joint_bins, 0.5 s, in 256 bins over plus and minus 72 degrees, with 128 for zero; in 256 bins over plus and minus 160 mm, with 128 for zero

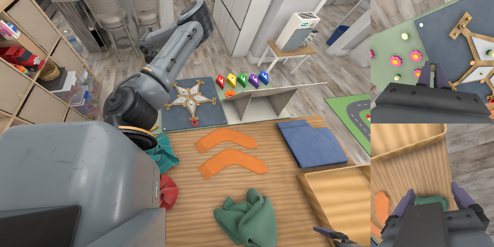R joints 41 -13 9 79 -36 -115 34, 628 -158 146, 14 2 -99, -2 -100 -2, 94. L joints 110 49 103 104 59 6 1, 37 682 71, 0 0 -100, 90 -44 0, 15. Torso joints 473. Base. Head 86 63. Camera 165 63 706, 3 45 -89, 100 -7 0

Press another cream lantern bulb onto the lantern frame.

128 128 128 128 128 128 128 255 130 102 143 146 116 123 141 0 128 128 128 128 128 128
